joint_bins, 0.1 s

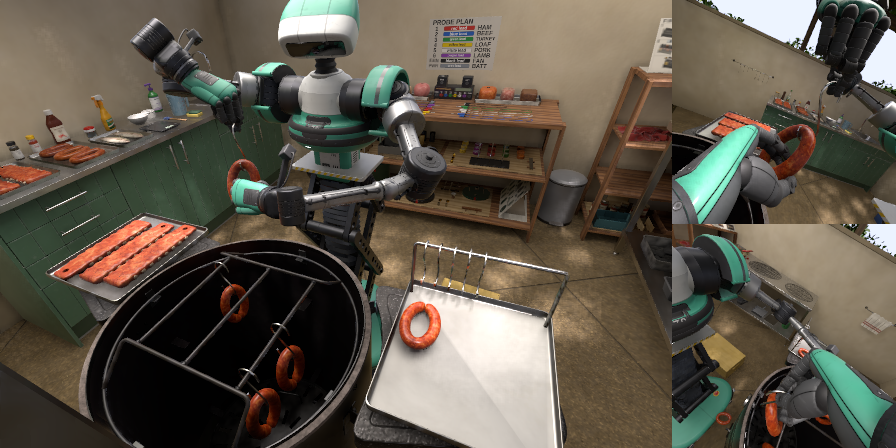R joints 111 30 -82 80 138 -89 -38, 400 -21 1329, -20 -2 -98, -19 98 1, 0, tips 13 41 124, 17 51 125, 6 44 67, -10 41 59, -21 40 53. L joints 66 38 -63 79 143 -76 -14, 425 24 1188, -75 -50 -43, -47 86 -19, 18, tips 15 -29 124, 23 -63 125, 6 -63 124, -10 -43 56, -22 -41 51. Torso joints 378. Base. Camera 958 571 1566, -71 -43 -56, -48 87 -6

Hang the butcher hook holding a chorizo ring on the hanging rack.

128 128 128 128 128 128 128 0 128 128 128 128 128 128 128 128 128 128 128 128 128 128 128 128 128 128 128 128 128 128 48 128 130 128 128 126 128 128 126 128 128 128 128 128 128 128 128 128 128 128
